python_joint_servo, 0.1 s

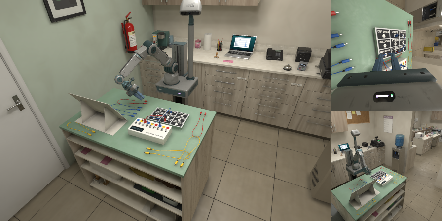R joints 6 41 -15 85 41 90 -40, 563 -11 177, -25 65 -72, -2 74 67, 22. Torso joints 570. Base. Camera 1626 830 996, -70 -41 -58, -47 88 -6
arm.servo_j([0.104, 0.707, -0.256, 1.492, 0.717, 1.567, -0.696])
arm.gripper.move(0.022)
torso.move(0.570)
base.move(0.000, 0.000, 0.000)

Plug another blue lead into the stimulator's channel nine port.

arm.servo_j([0.130, 0.755, -0.302, 1.467, 0.753, 1.581, -0.515])
